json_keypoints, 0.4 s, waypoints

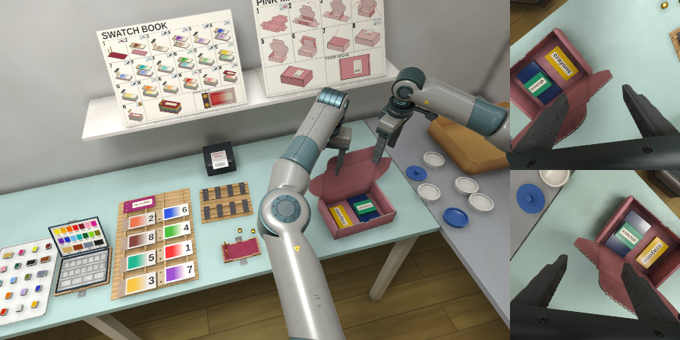R 727 -253 1003, 4 0 -100, -44 90 -2, 84. L 738 -35 1002, 4 0 -100, 53 85 2, 84. Base. Camera 157 335 1763, 64 -17 -75, -33 -94 -7
{"right": {"points": [722.2, -252.3, 1122.6, 749.5, -299.5, 1003.8, 703.9, -206.1, 1001.6]}, "left": {"points": [733.8, -35.0, 1122.3, 765.8, 8.5, 1003.3, 710.8, -79.2, 1001.5]}, "base": [0.0, 0.0, 0.000]}

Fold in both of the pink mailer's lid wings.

{"right": {"points": [729.6, -254.3, 1064.0, 753.0, -302.1, 944.6, 710.7, -207.1, 943.5]}, "left": {"points": [741.0, -39.8, 1064.3, 768.9, 4.8, 944.6, 716.9, -84.7, 944.0]}, "base": [-0.1, -0.1, 0.000]}
